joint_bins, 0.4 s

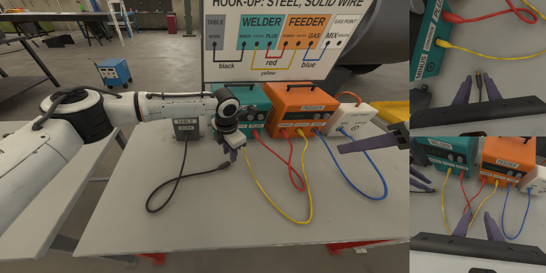R joints 120 99 -96 129 90 -85 23, 392 -398 231, 47 7 -88, 15 -99 0, 39. L joints 89 1 -96 75 89 -71 12, 489 -101 73, 10 -19 -98, -88 -47 0, 36. Torso joints 359. Base. Head 0 45. Camera 152 0 511, 71 0 -70, 0 -100 0

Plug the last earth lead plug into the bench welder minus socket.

128 128 128 128 128 128 128 78 126 136 128 140 122 137 133 72 128 128 128 128 128 128
